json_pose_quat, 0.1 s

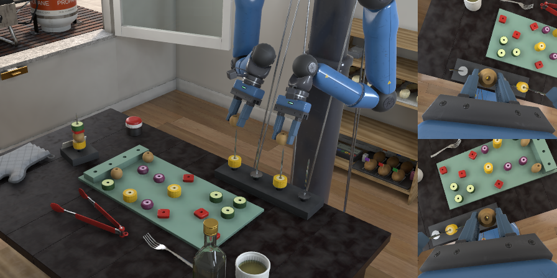R 349 -59 212, 46 -9 -88, -18 -98 0, 38. L 350 118 213, 47 4 -88, 9 -100 0, 39. Base. Camera 1609 834 993, -69 -54 -48, -63 77 2
{"right": {"position": [0.349, -0.059, 0.212], "rotation": [0.023, 0.966, -0.086, 0.242], "gripper": 0.038}, "left": {"position": [0.350, 0.118, 0.213], "rotation": [0.010, -0.969, -0.045, -0.241], "gripper": 0.039}, "base": [0.000, 0.000, 0.000]}

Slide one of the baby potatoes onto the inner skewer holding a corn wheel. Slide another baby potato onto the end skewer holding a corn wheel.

{"right": {"position": [0.344, -0.056, 0.206], "rotation": [0.023, 0.967, -0.087, 0.239], "gripper": 0.034}, "left": {"position": [0.344, 0.123, 0.207], "rotation": [0.012, -0.970, -0.045, -0.239], "gripper": 0.035}}
